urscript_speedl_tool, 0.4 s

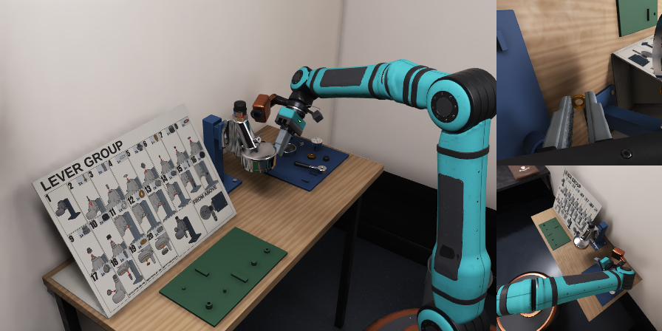R 84 805 1314, -41 72 -56, -41 -70 -59, 16. Base. Camera 906, 0 55 84, 100 1 0

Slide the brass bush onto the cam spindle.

speedl(in_tool([-0.052, 0.093, -0.057, -1.25, -0.15, -0.32]), a=5)
rq_move(255)
set_base([0.000, 0.000, 0.000])
